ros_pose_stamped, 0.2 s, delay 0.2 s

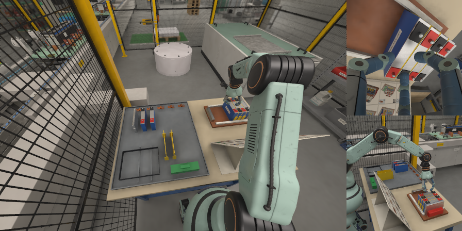R 566 -289 144, 1 -31 -95, 0 -95 31, 40, tips 0 -27 147, 24 14 147, -25 15 147. Base. Camera 44 200 705, 63 -9 -77, -14 -99 0
pose: {position: {x: 0.5663, y: -0.2894, z: 0.1435}, orientation: {x: 0.988, y: -0.001, z: 0.007, w: 0.157}}
gripper: {position: 0.0395}
thumb: {thumb_x: 0.0000, thumb_y: -0.0269, thumb_z: 0.1470}
index: {index_x: 0.0238, index_y: 0.0141, index_z: 0.1472}
middle: {middle_x: -0.0245, middle_y: 0.0149, middle_z: 0.1473}
base: {forward: 0.0000, left: 0.0000, turn_left: 0.000}

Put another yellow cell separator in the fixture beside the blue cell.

pose: {position: {x: 0.5322, y: -0.2169, z: 0.1543}, orientation: {x: 0.991, y: 0.000, z: 0.003, w: 0.131}}
gripper: {position: 0.0261}
thumb: {thumb_x: 0.0000, thumb_y: -0.0207, thumb_z: 0.1468}
index: {index_x: 0.0180, index_y: 0.0105, index_z: 0.1470}
middle: {middle_x: -0.0190, middle_y: 0.0112, middle_z: 0.1470}
base: {forward: -0.0001, left: 0.0000, turn_left: 0.000}
